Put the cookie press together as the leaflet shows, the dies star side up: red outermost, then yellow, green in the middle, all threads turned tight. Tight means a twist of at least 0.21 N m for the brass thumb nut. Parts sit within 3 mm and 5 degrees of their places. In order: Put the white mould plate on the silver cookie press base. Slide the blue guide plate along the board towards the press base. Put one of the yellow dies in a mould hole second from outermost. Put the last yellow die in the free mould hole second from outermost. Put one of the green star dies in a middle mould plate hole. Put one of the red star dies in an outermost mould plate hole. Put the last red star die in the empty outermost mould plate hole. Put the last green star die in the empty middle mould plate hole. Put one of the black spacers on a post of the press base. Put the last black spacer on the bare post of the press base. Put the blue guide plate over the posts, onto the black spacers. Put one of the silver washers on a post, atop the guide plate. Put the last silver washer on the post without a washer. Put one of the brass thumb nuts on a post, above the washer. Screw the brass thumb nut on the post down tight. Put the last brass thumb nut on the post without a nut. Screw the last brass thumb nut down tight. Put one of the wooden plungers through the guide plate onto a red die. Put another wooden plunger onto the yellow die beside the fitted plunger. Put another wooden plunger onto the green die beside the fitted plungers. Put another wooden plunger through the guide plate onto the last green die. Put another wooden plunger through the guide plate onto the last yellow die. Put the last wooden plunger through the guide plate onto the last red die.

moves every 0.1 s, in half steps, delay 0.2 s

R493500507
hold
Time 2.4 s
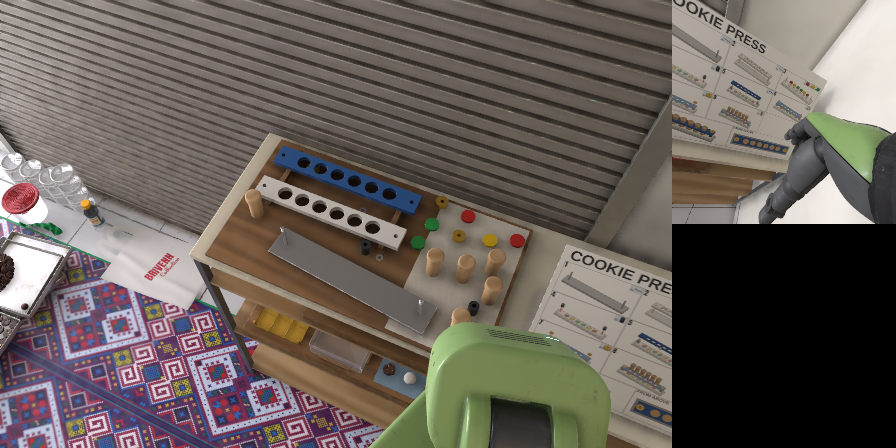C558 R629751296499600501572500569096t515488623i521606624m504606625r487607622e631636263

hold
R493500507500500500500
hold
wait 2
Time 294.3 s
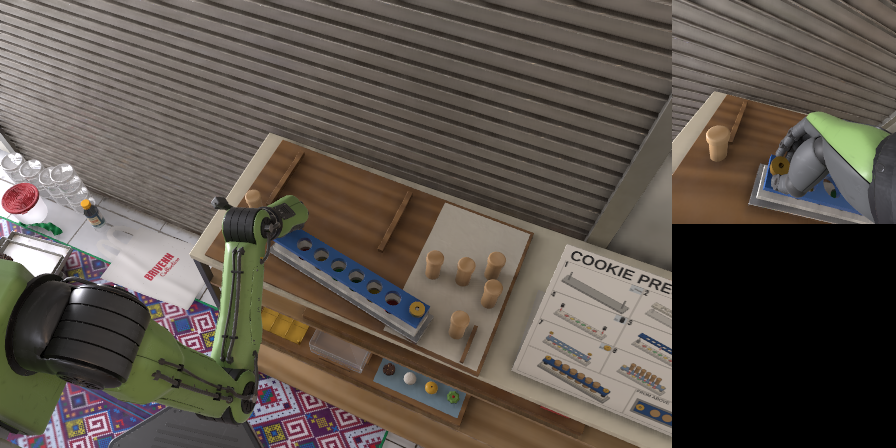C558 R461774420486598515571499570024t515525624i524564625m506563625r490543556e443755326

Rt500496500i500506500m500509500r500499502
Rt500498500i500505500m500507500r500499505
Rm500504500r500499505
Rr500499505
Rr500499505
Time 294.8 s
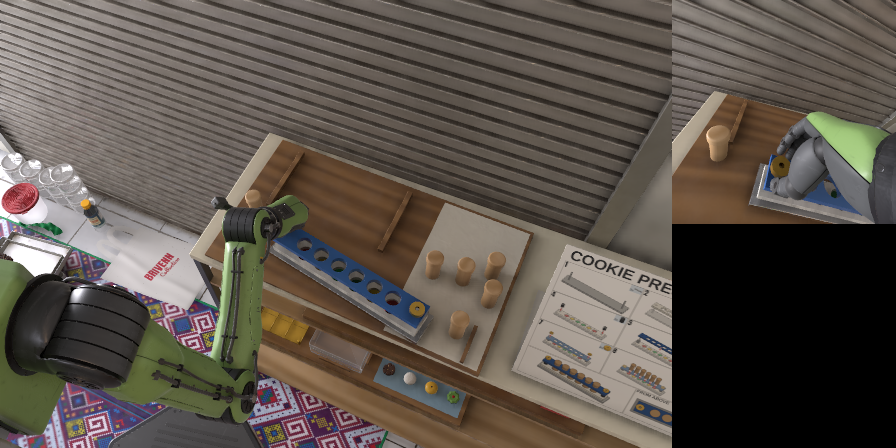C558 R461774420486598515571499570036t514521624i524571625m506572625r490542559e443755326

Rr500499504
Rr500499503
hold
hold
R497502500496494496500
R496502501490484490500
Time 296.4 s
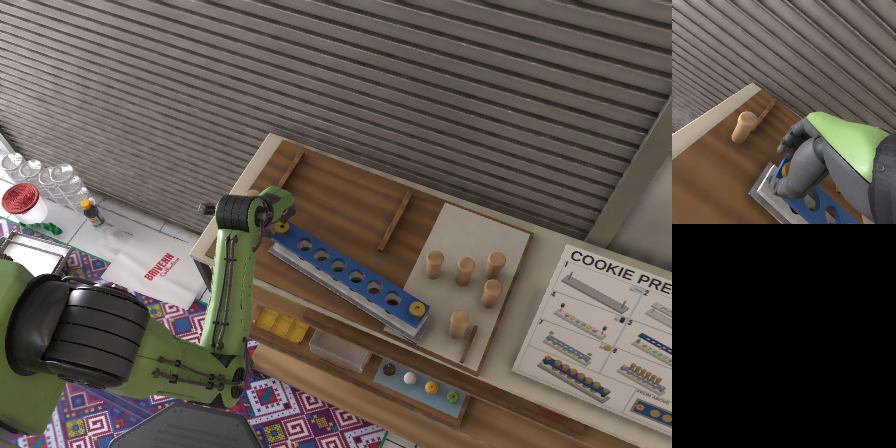C558 R455774422500600500541500591036t514521624i524572625m506573625r490540566e437756333

R543504473500522500500m500499500
R550506469500524500500m499493498
R548504487500522500500m499491498
R542502521500514500500i498493499m500497499
R517500544500502500500m500500501
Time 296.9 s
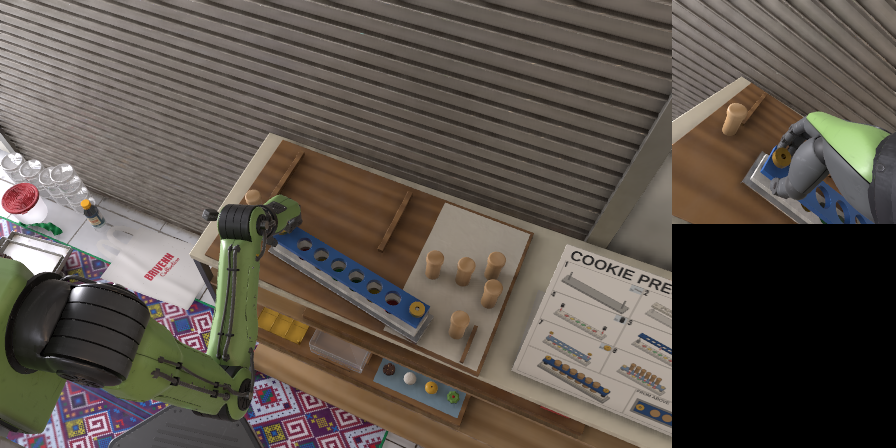C558 R461774416500600500552500586040t514521624i525578626m507574626r490540566e443755326

R482502542499488499500
R457502533499478499500i500501500m500501500
R450500529501476499500t505503501
R452500510503482500500t509507501
R458502477500488500500t507509500
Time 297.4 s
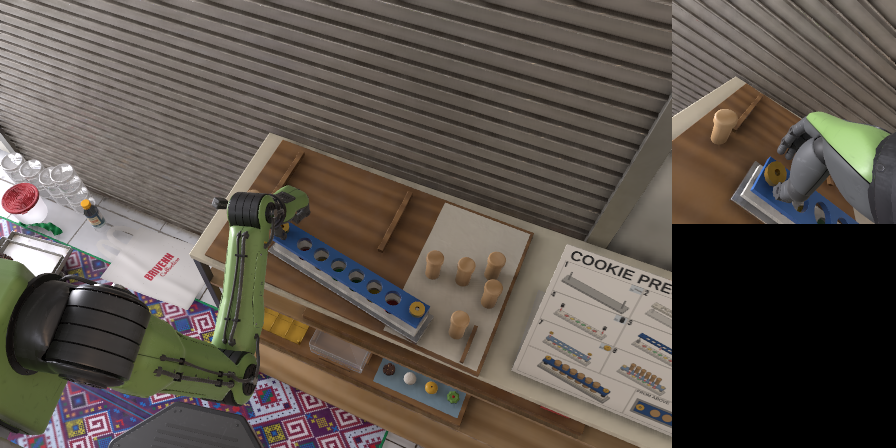C558 R462775423500600499549501587042t508515624i524572625m506572626r490540566e442754334

R483504456500500500500t502503499
R518502458500514500500t499500499
R542502468500522500500t498499500
R550506469499524501500
R548506487497520500500i499497500m499492498
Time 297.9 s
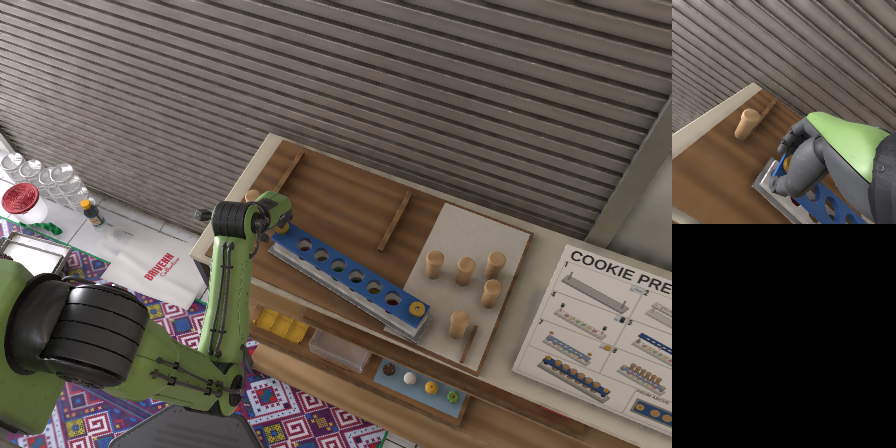C558 R456774418500600501544499590038t517522624i524573625m508578626r490540566e438756329

R542502524500514500500i498492500m499497500
R517500544500502500500m500500501
R482502542499486499500i500499500
R457502533500478500500m500501500
R450500529503478500500
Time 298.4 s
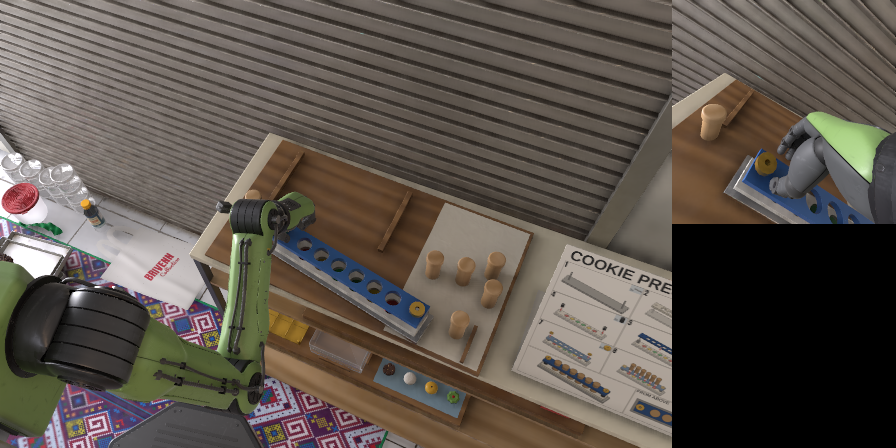C558 R467774420500600500556500583035t515521625i523571626m506572625r490540566e446754331

R452500510503482500500t509507500i500501500
R457502478500488500500t507509499
R483504456500498500500t502503500
R519502457500512500500t499500500
R542502468500522500500
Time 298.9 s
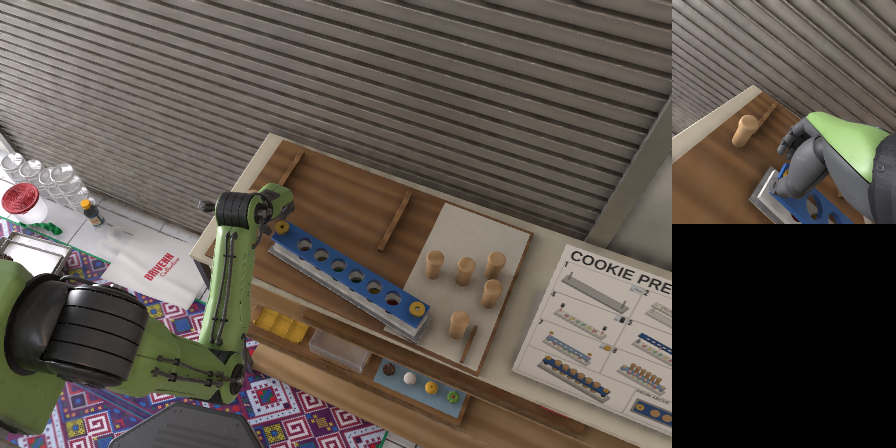C558 R455774423500600500541500591036t516522624i523572625m506572625r490540566e437756333

R549504470499526501500m499493499
R548504487497522500500m499491498
R542504524499512499500i499492499m500497499
R517502544500500500500m501500500
R482502542500488500500i500499500m500502500
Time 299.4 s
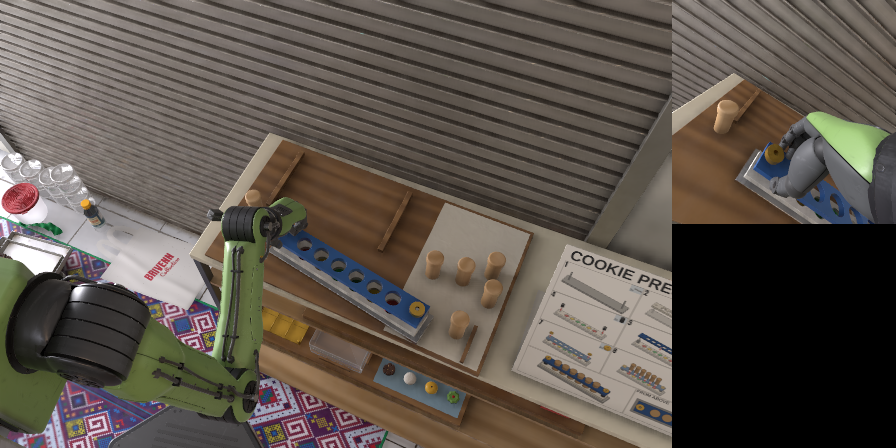C558 R464775415500600500555500584037t515522624i524575626m506572625r490540566e445755326

R457502533500480500500i500501500
R448500530501476499500
R452500510503480500500t509507500
R457500478500488500500t507509499
R483502456500500500500t502503499
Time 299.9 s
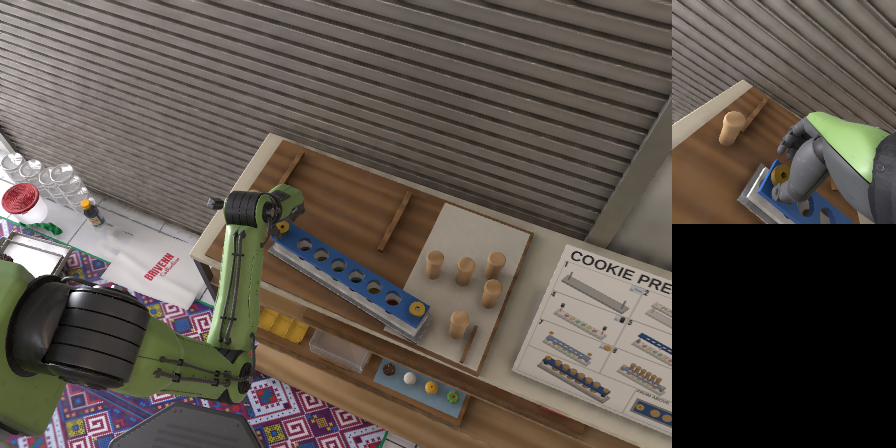C558 R460775424500600500545500589043t511514625i524572625m506573625r490540566e440755335

R519502457500514500500t499500500
R542502466500522500500
R549506470499524501500m499493499
R547506488499522501500m500491499
R542504524500514500500i498492499m500497500
